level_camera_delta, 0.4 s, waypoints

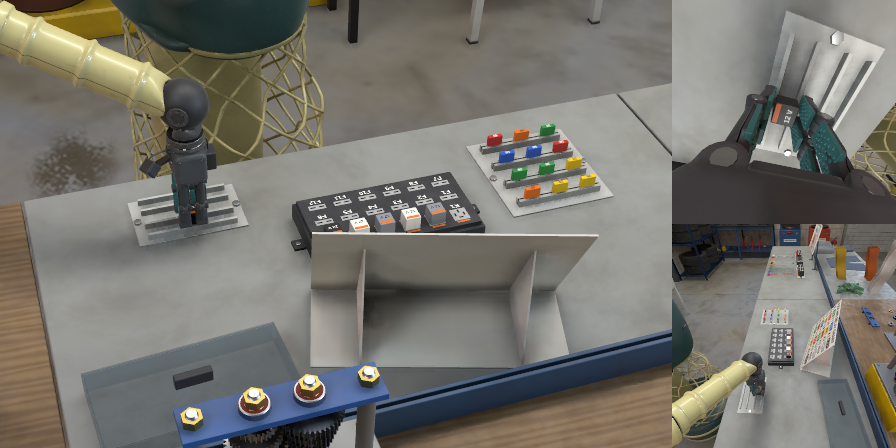R -230 1294 1509, -1 100 0, -31 0 95, 32. Base. Camera 1336, 2 66 75, 100 -2 0

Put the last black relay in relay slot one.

R500496500500500500468 B500500500
